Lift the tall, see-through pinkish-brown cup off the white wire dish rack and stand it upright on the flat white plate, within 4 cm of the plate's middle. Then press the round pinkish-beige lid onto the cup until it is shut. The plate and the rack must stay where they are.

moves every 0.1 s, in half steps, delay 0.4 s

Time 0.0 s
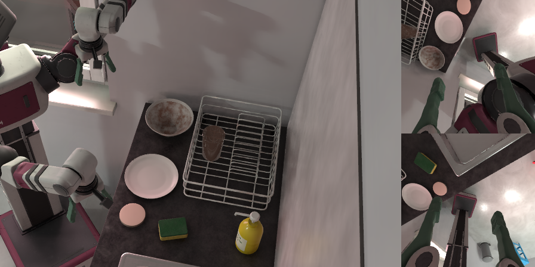C552 R443818429500600500418500443100e387782442 L437787529500600500418500443100e455750584

hold
L502500498
L510496492496498500500
L524492480490496498500
L542488466484492496500
L562486456478488496500
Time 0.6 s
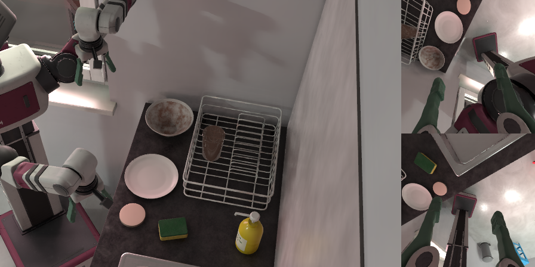C552 R443818429500600500418500443100e387781442 L437787529500600500418500443100e455750584

L580482448474484496500
L600480442470478496500
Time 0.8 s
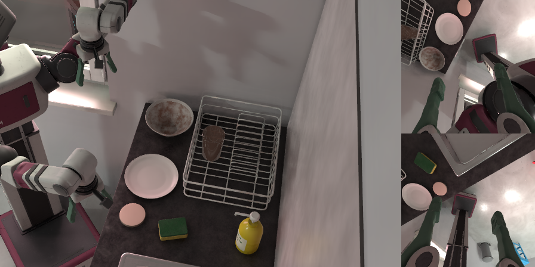C552 R443818429500600500418500443100e387781442 L440786527500600496419498442100e456751583

L618482443470472496500
L636490449470466496500
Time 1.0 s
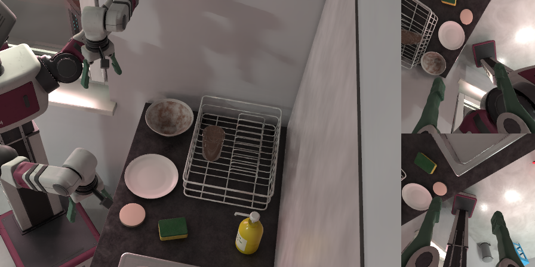C552 R443818429500600500418500443100e387781442 L449784521502599486422493438100e459753582

L652504461474460498500
L662522473478454500500
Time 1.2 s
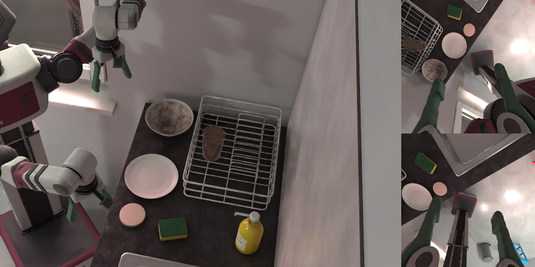C552 R443818429500600500418500443100e387782442 L457782516504597478426488433100e463757580

L668544489484448502500
L664568509492444506500
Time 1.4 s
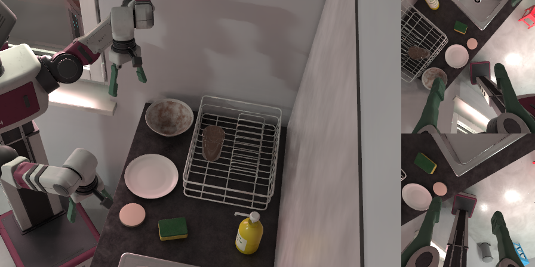C552 R443818429500600500418500443100e387782442 L472781511508594468435480427100e468762578

L654594525500444510500
L634618543508446512500
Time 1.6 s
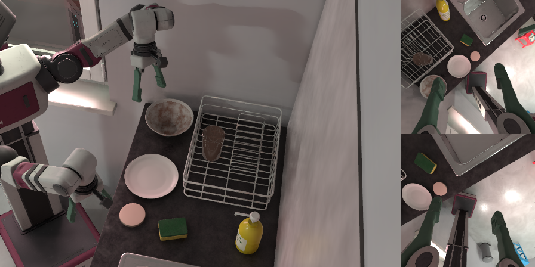C552 R443818429500600500418500443100e387782442 L490783507512592462449473419100e472768575

L608634556514450516500
L582642564520454518500
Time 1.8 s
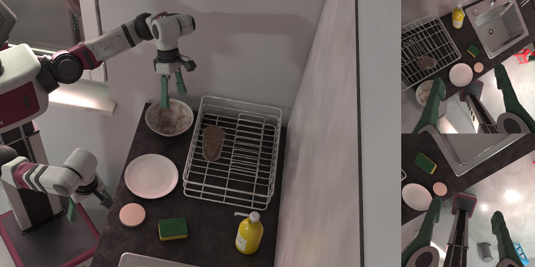C552 R443818429500600500418500443100e387782442 L508791508516591462467468411100e476775571

L554642568522460518500
L528634568524466518500
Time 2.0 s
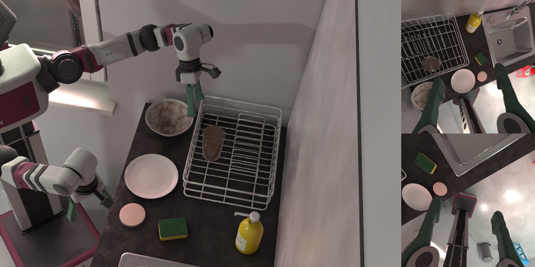C552 R443818429500600500418500443100e387782442 L523804512518593467488469406100e479783568

L510618562524472516500
L498598552520478514500
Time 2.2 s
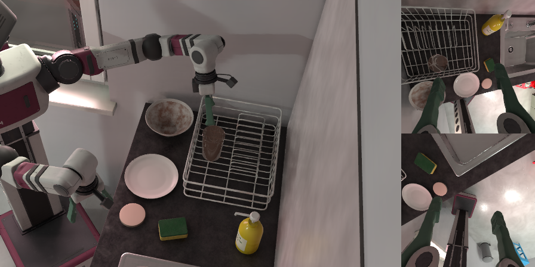C552 R443818429500600500418500443100e387782442 L533820519515596476507475403100e480790565

L494572542516486512500
L494546528512492508500
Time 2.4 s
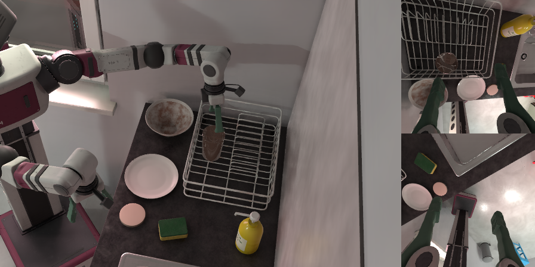C552 R443818429500600500418500443100e387782442 L536835527509599486521485403100e481796563

L494522512506496504500
hold
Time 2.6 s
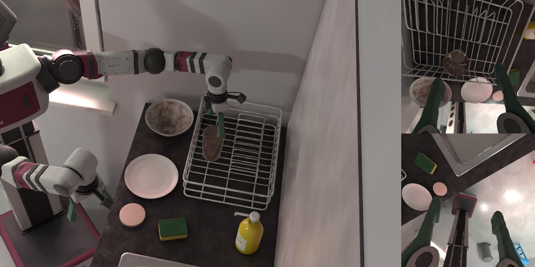C552 R443818429500600500418500443100e387781442 L536846533504600494530493405100e481800561

hold
hold
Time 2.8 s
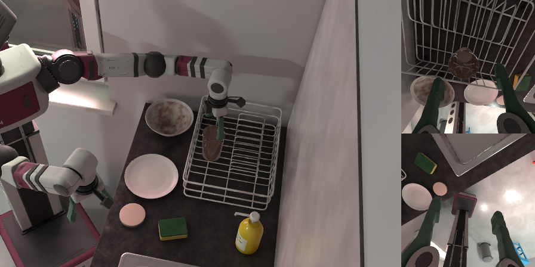C552 R443818429500600500418500443100e387781442 L535852536500600499533499406100e481802560

hold
L502524504
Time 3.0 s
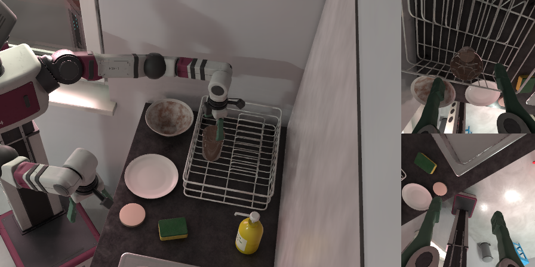C552 R443818429500600500418500443100e387781442 L535853536500600500533500406100e481802560

L502548506
L500556504
L500554502
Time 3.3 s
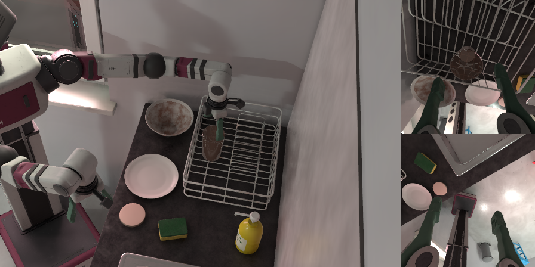C552 R443818429500600500418500443100e387781442 L535853536500600500533500406100e481802560

L500544500
L500532500
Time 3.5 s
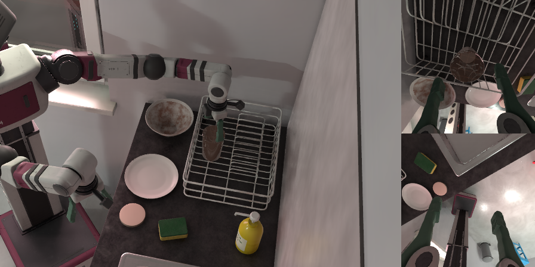C552 R443818429500600500418500443100e387781442 L535858537500600500533500406100e480804560

L500516500
hold
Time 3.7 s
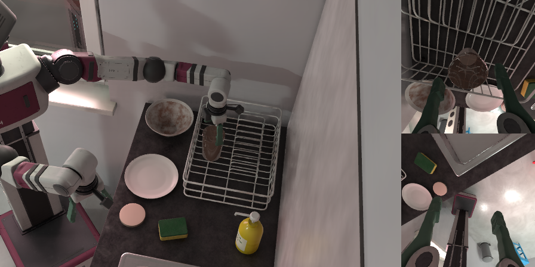C552 R443818429500600500418500443100e387781442 L535864537500600500533500406100e480807559

hold
L500500500500500500470
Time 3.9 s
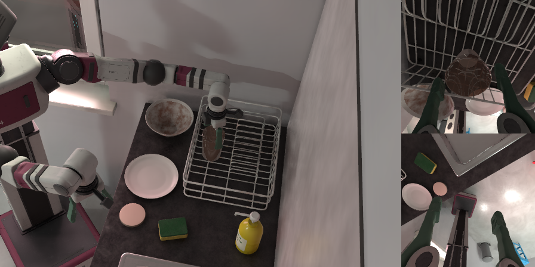C552 R443818429500600500418500443100e387781442 L535868537500600500533500406100e480809558

hold
hold
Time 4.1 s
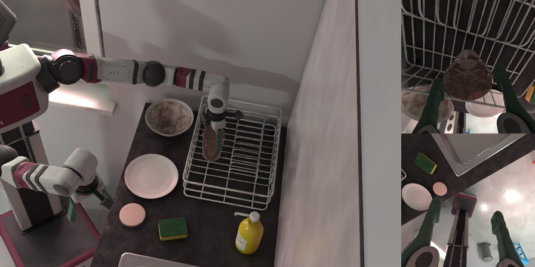C552 R443818429500600500418500443100e387781442 L535869537500600500533500406100e480809558

hold
hold
hold
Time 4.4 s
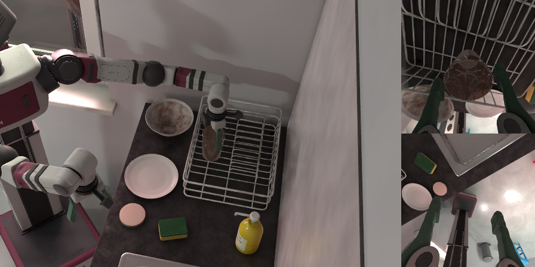C552 R443818429500600500418500443100e387781442 L536869538500600500533500406100e480809558

hold
hold
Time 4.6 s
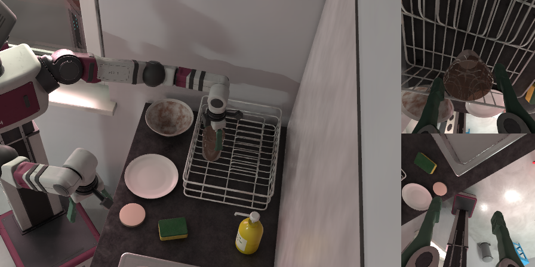C552 R443818429500600500418500443100e387781442 L536869537500600500533500406095e480809558

hold
hold
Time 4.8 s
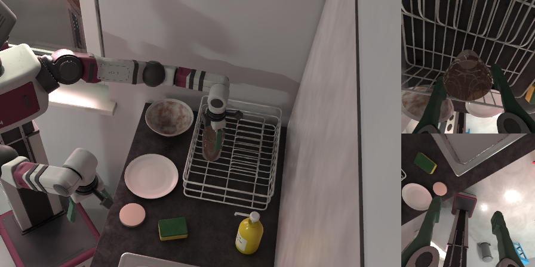C552 R443818429500600500418500443100e387781442 L536869537500600500533500406087e480809558

hold
hold
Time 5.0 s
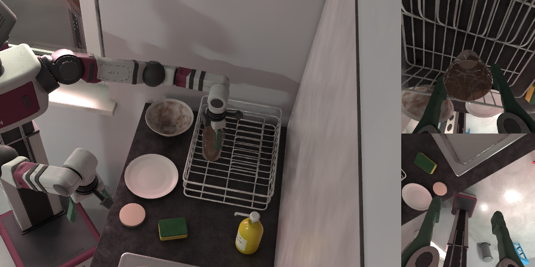C552 R443818429500600500418500443100e387781442 L536869537500600500533500406086e480809558

L498472500
L498442500
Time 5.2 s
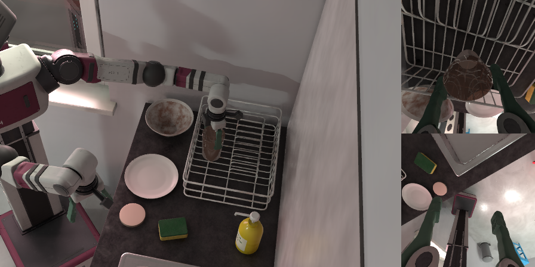C552 R443818429500600500418500443100e387781442 L536869537500600500533500406085e480809558

L500418500
L498404498
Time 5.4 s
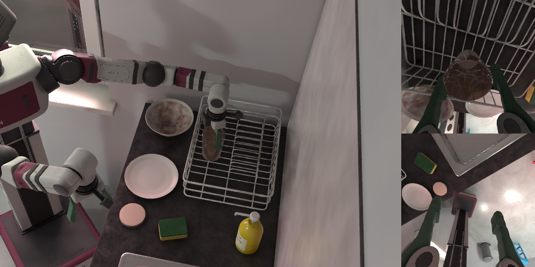C552 R443818429500600500418500443100e387781442 L536869537500600500533500406085e480809558

L488400496
L474408490
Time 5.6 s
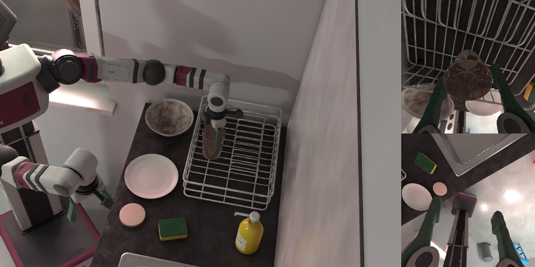C552 R443818429500600500418500443100e387781442 L536863538500600500533500406085e480807560

L448438476500498500500
L422472464
